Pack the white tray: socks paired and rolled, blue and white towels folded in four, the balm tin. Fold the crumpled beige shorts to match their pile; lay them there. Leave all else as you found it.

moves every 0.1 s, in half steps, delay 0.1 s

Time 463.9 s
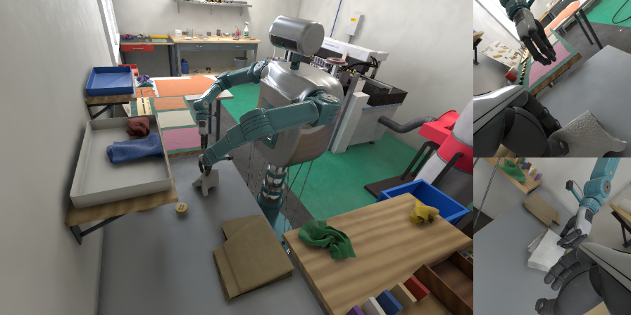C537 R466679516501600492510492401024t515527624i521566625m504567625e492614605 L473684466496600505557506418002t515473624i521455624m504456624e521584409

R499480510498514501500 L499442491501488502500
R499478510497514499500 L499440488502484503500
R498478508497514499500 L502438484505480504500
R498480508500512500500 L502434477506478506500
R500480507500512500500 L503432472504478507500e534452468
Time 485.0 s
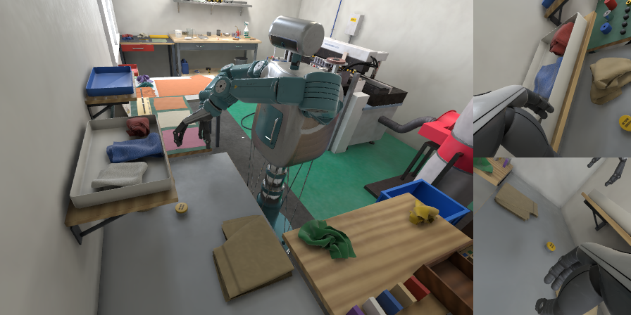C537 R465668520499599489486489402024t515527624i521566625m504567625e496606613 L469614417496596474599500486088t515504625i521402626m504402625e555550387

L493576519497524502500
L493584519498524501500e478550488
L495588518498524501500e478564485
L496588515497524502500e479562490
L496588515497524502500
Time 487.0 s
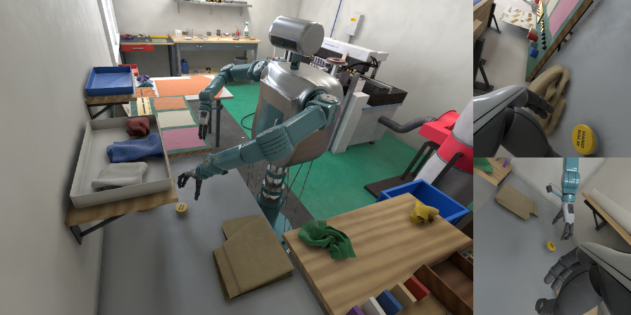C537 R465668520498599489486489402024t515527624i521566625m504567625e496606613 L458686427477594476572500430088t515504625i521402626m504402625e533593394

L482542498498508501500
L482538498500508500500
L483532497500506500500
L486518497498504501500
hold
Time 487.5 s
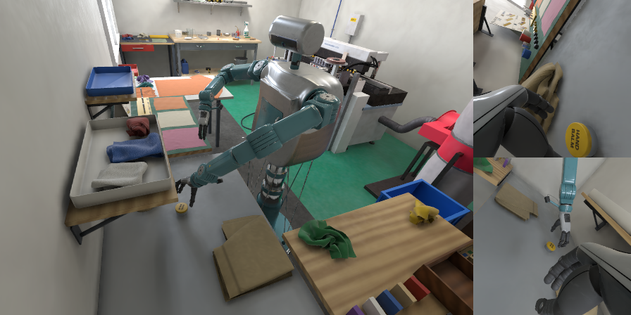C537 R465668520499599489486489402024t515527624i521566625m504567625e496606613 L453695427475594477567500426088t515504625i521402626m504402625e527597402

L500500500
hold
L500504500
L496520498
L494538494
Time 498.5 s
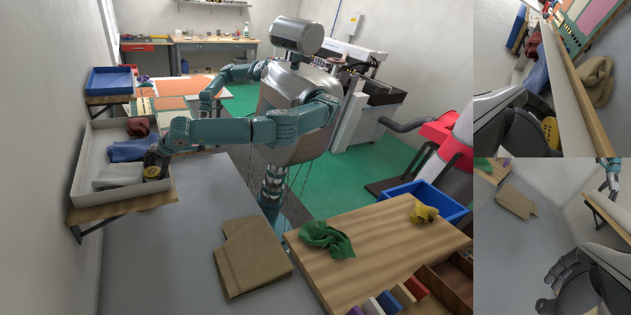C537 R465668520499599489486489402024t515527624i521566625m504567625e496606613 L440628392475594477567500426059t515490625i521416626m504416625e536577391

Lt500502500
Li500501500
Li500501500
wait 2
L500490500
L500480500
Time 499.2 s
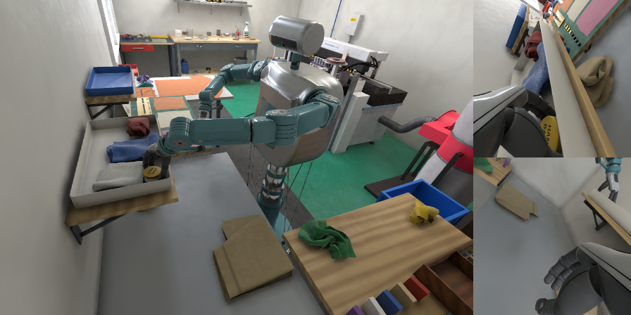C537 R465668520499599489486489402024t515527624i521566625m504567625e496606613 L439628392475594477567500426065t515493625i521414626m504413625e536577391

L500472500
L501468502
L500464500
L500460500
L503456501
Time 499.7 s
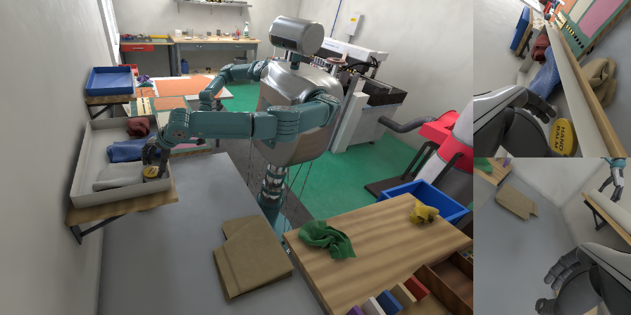C537 R465668520499599489486489402024t515527624i521566625m504567625e496606613 L440620392475594477567500426065t515493625i521414626m504413625e536573391

L507450503e508470502
L511444502e510464501
L514442503
L509462503
hold
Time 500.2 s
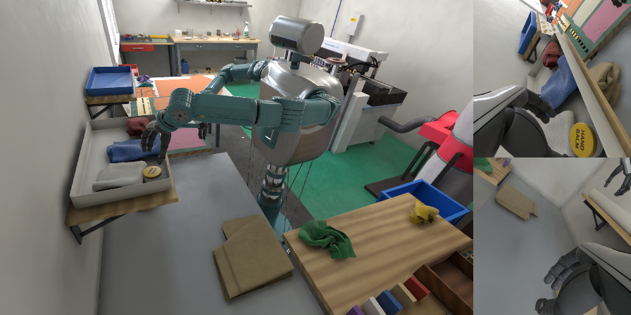C537 R465668520499599489486489402024t515527624i521566625m504567625e496606613 L442606393474594477567500426065t515493625i521414626m504413625e538566391

hold
hold
R489502495499500503500t500496500i500504500m500504500 L536496515502494499500t500498500i500502500m500502500
R479504490499500506500t500490500i500510500m500509500 L573492531503488498500t500495500i500503500
R472504483497500507500t500488500i500512500m500512500 L589492537503486498500t500499500i500501500m500502500e589460453
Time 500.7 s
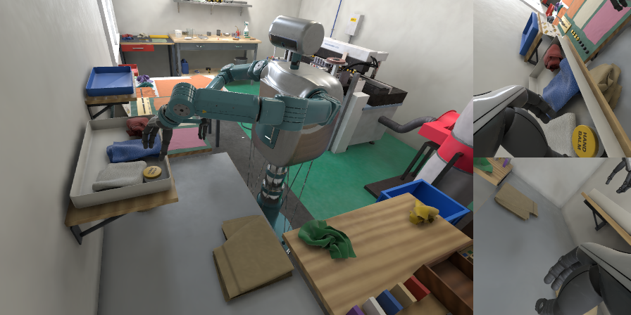C537 R463669520497599489486489402028t515525624i521568625m504569625e495607612 L447605395476594477569500428063t515492625i521415626m504414625e547563386

R468504480498500508500 L585496537505486497500t500494500i500504500m500503500e577464468
R461506480498502508500 L576498539504486495500t500501500i500500499m500501500e567472478
R457508478497502509500 L569500536504488495500t500501500i500499500e558478483
R455508475495500511500 L564500532505488497500i500498500e550480489
R454508473496500512500 L556500530505486497500
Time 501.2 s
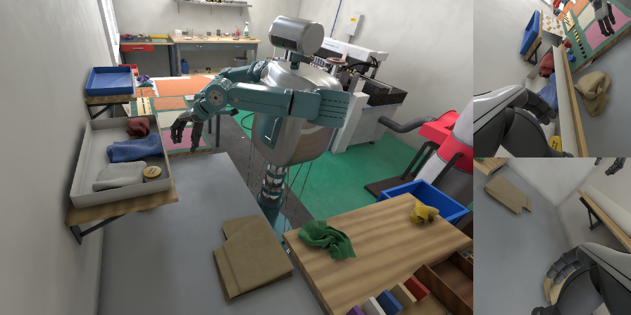C537 R454670514490599487487485402049t515515624i521579625m504579625e491612606 L468604404481595477578500437059t515490625i521416625m504416625e565555380

R451508473496502512500 L548502526507488496500
R447510475496502512500 L543506525509492499500
R446510473496500512500 L540514524510494501500
R447508470496500512500 L540520524510494501500
R447508470496502512500 L539526522510494501500
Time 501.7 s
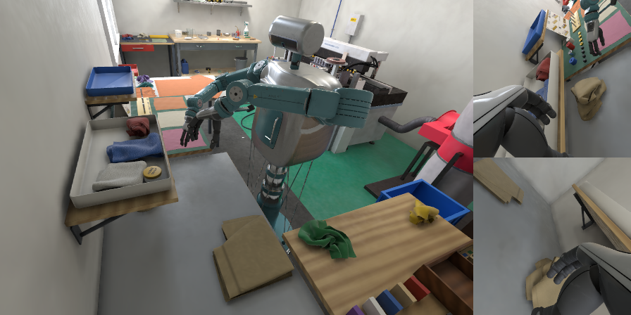C537 R440672507480596483488480403049t515515624i521579625m504579625e487617597 L480606412483597482583504445060t515490625i521415625m504416625e574555377

R448510472496502512500 L537532523510494501500e526526485
R452510474496500512500 L534538523510492501500
R452508474496500512500 L530544521510492501500
R453508476498502511500 L528548520510494501500e516534487
R456508477497502509500e486506464 L525554520510494501500e510542486
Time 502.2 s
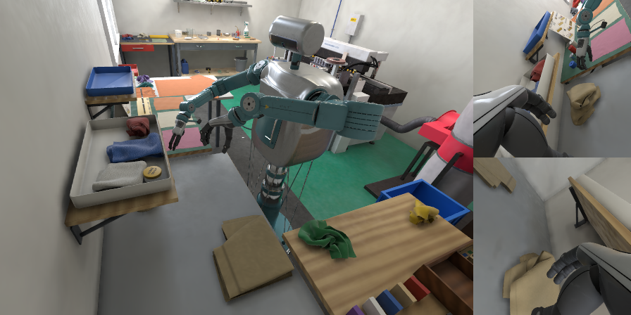C537 R426675499470593480490476403049t515515624i521579625m504579625e483622586 L489616418483598489587509451060t515491625i521415625m504416625e580563374

R461508478497500509500 L519558518510494501500
R465506480497500509500 L515560519510494501500
R470506484497502507500 L511564517508494502500
R475506488499502506500 L506562513508494502500
R486504493 L503540508506496501500
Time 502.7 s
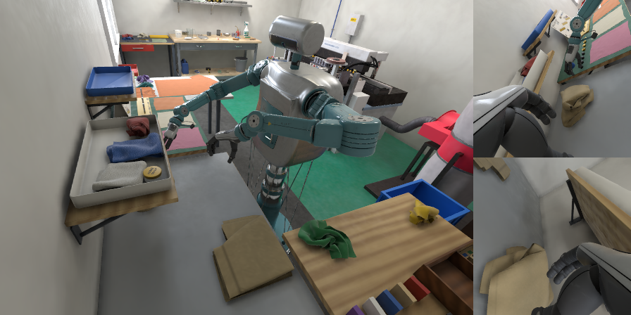C537 R416676494463590478491473404049t515515624i521579625m504579625e481624578 L494632423483598497589514457060t515491625i521415625m504416625e580572371

hold
hold
hold
hold
R500502500 L500502500
R500510500e505522497 L500510500e502528496
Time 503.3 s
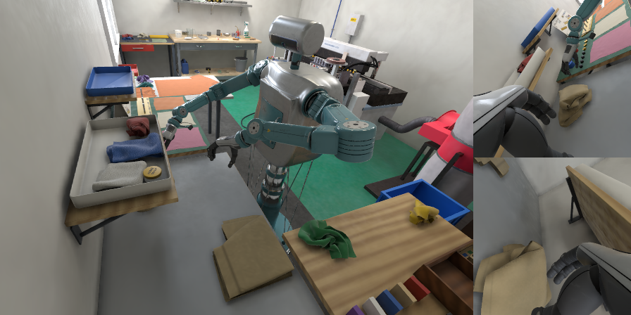C537 R415677493462590478491473404049t515515624i521579625m504579625e481624577 L494635424482598498590515459060t515491625i521415625m504416625e579573371

R500526500e511550495 L498526501e504568492
R500544500e512568492 L499544498e504592492
R499554498e511570491 L499552498e504596492
R500552500e509566492 L500552500502500499500e502588496
R500546500e507558496 L500546500e502576496
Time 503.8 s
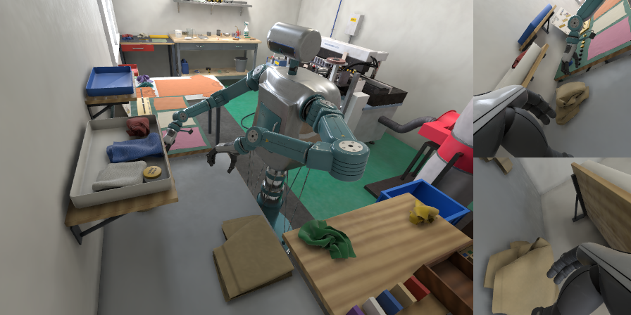C537 R415687493462590478491473404049t515515624i521579625m504579625e484640576 L494645424483598498590515459060t515491625i521415625m504416625e580595369

R500538500e503552498 L500538500500500500500e501568497
R500536500e503550501 L500536500e501564497
R500532500e501550502 L500532500e501566497
R500520500e499546503 L502522499e502564499
Re501526502 L502508499e503542501
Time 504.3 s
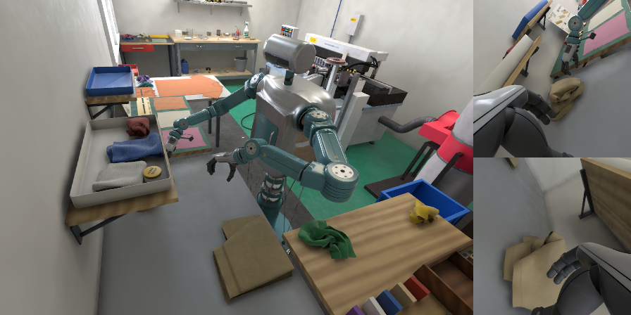C537 R415696493462590478491473404049t515515624i521579625m504579625e484651575 L494654424483599499590515459060t515491625i521415625m504416625e580609369

hold
hold
R500502500
hold
R496504498497498499500i500499500m500499500
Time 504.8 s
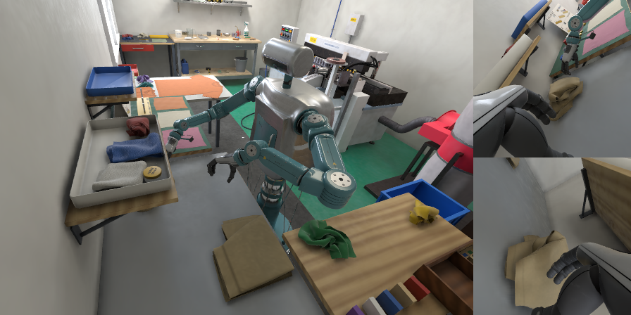C537 R415697493462590478491473404049t515515624i521579625m504579625e485654576 L494655424483599499590515459060t515491625i521415625m504416625e581614369

R488510496489498498500
R479514494483496497500t500501500
R478518493481496496500
R480518492479496494500
R484520494481496493500
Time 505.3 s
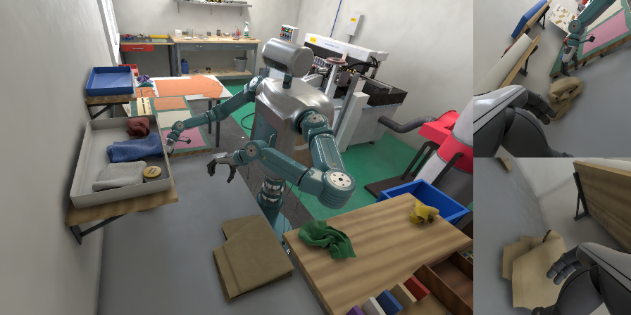C537 R411700491466587466493461408048t515515624i521578625m504578625e484656568 L494655424483599498590515459060t515491625i521415625m504416625e580614369

R487520494485496496500
R488520493492498498500
R491520494
R494520494
R496520493
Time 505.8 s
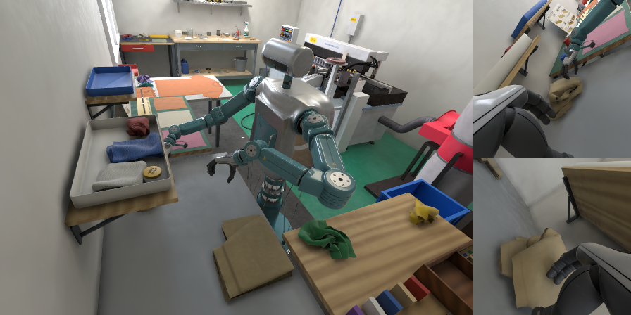C537 R408704489469585457494453412048t515516624i521578625m504578625e483656561 L494655424483599498590515459060t515491625i521415625m504416625e580614369

R496520493
R498518494
hold
R500504500
hold
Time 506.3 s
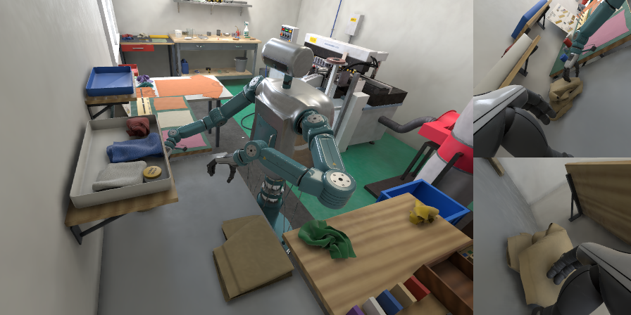C537 R407709488469585457494453412048t515516624i521578625m504578625e482656556 L494655424483599499590515459060t515491625i521415625m504416625e580614369

hold
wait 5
R500502500t500502500i500498500m500498500
R501504497t500505500i500495500m500496500
R499504496
R499504496t500504500i500496500m500496500
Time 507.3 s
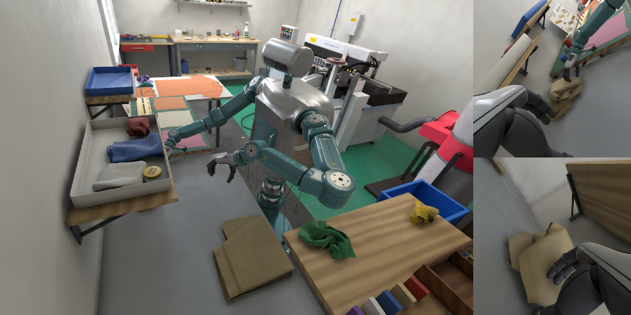C537 R407709488469585457494453412042t515518624i521575625m504576625e482656555 L494655424483599499590515459060t515491625i521415625m504416625e581614369

R499504498t500503500i500496500m500496500
R499506498t500503500i500496500m500496500
Rt500503500i500496500m500496500
R501504497t500503500i500496500m500496500
R501504497t501503500i500496500m500496500
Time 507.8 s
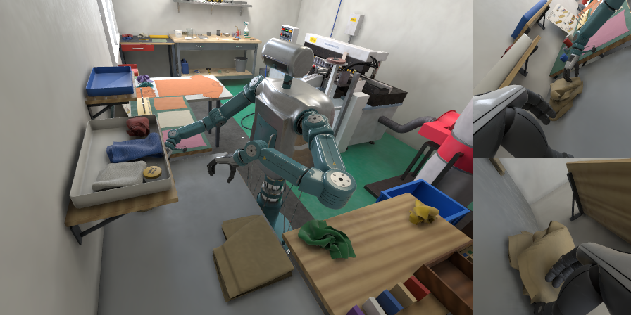C537 R407710487469585457494453412031t515524624i521570625m504570625e482655554 L494655424483599499590515459060t515491625i521415625m504416625e580614369

R501504497t501503500i500496500m500496500
Rt500503500i500496500m500496500
Rt500503500i500496500m500496500
Rt500503500i500495500m500496500
Rt500503500i500495500m500496500
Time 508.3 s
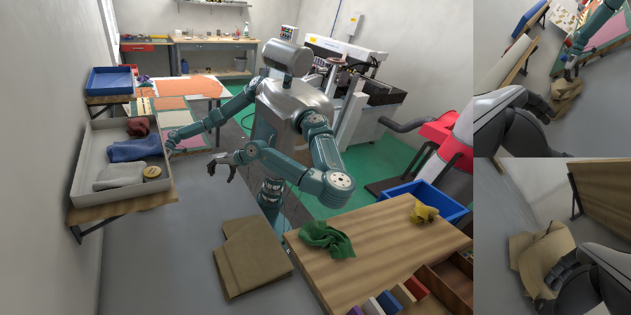C537 R407710487469585457494453412021t515528624i521564625m504565625e482655554 L494655424483599499590515459060t515491625i521415625m504416625e581614369

Rt500504500i500495500m500496500
Ri500495500m500496500
Rt500504500i500494500m500496500
Rt500504500i500494499m500495500
Rt500504500i500493499m500495500
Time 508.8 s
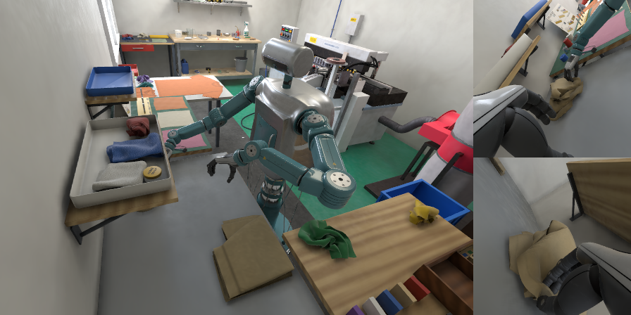C537 R407710487469585457494453412010t515533624i521557626m504559625e482655554 L494655424483599499590515459060t515491625i521415625m504416625e581614369

Rt500504500i500494499m500495500
R499502498t500504500i500495500m500495500
Rt500505500i500495499m500495500
Rt500506500i500494499m500495500
Rm500494499
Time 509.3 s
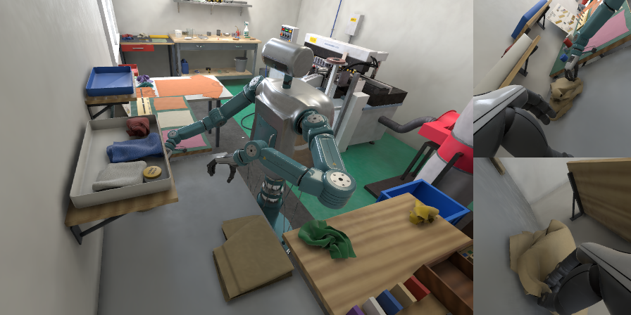C537 R407711487469585457494453412002t515535625i521552626m504552626e482655553 L494655424483599499590515459060t515491625i521415625m504416625e581614369

Rt501511497i499493498m500496498
Rt502525490i498484493m501491495
Rt504535484i497477489m501487493
Rt505537482i499476488m501487493
hold
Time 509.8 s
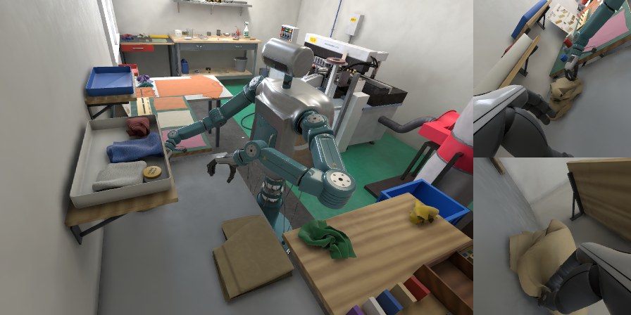C537 R407711487469585457494453412000t514535626i519550625m504550626e482655553 L494655424483599499590515459060t515491625i521415625m504416625e581614369

hold
R501492502
R504484502
R507480503
R508476502
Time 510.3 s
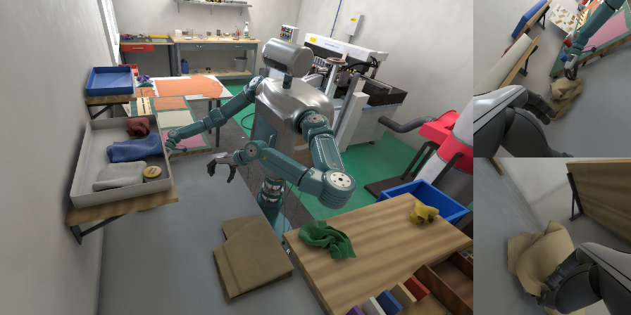C537 R408708487469585457494453412000t515536625i521550625m504550626e483656557 L494655424483599499590515459060t515491625i521415625m504416625e581614369

R511476502
R514472503
R517470503
R518468505499500498500
R522466505499502496500
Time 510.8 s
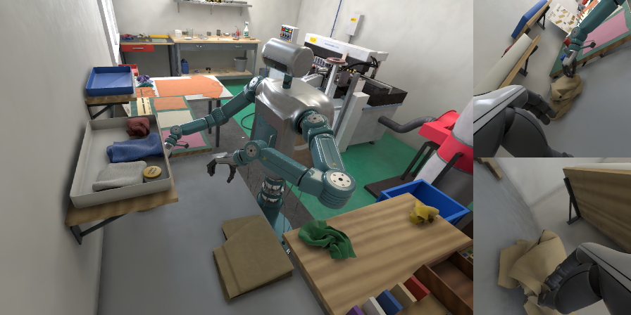C537 R411701488469585457493453412000t515536625i521550625m504550626e485658566 L494655424483599499590515459060t515491625i521415625m504416625e581614369

R527464504e505494547
R534462504501502497500
R538458503499502496500
R543456503499502496500
R547454505501500494500
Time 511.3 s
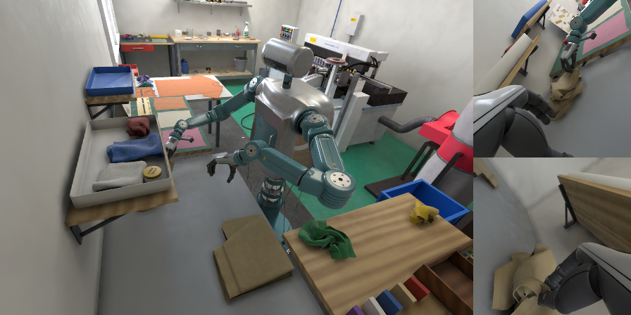C537 R420691489471586458490454412000t515536625i521550625m504550626e487656579 L494655424483599499590515459060t515491625i521415625m504416625e581614369

R550452507501500494500
R554448505499502496500
R558448505499502496500
R561446505
R564442506499502496500
